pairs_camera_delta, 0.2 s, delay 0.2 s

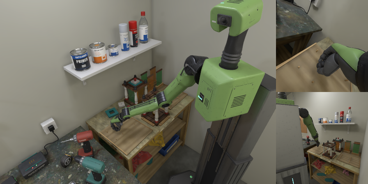R -170 292 1345, 5 81 59, -89 -23 40, 19, tips 15 28 124, 24 61 126, 6 62 126, -10 38 59. Base. Camera 1067, -5 -81 -58

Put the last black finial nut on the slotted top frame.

position x=+0 y=-18 z=-14 rotation rx=+0.1 ry=+1.6 rz=+1.2 grip=-15 thumb thumb_x=+1 thumb_y=+11 thumb_z=-3 index index_x=-1 index_y=-4 index_z=-2 middle middle_x=+0 middle_y=-5 middle_z=-2 ring ring_x=+0 ring_y=+0 ring_z=+0 | base forward=+0 left=+0 turn_left=+0.0
